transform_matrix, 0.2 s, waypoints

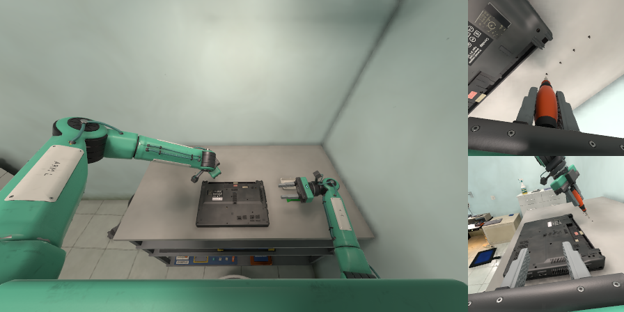R 526 -228 118, -1 99 -12, 100 1 0, 50. L 663 111 105, 48 1 -88, 69 61 38, 26. Base. Head 0 46. Camera 137 -1 760, 69 0 -72, 0 -100 0
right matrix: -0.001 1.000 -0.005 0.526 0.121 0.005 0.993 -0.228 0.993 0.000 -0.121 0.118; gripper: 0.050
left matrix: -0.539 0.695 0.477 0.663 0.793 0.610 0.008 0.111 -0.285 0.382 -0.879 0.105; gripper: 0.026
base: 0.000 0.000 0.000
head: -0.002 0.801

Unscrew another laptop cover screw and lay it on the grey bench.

right matrix: -0.001 1.000 -0.005 0.526 0.120 0.005 0.993 -0.228 0.993 0.000 -0.120 0.118
left matrix: -0.539 0.696 0.475 0.662 0.793 0.609 0.007 0.111 -0.284 0.381 -0.880 0.123; gripper: 0.000
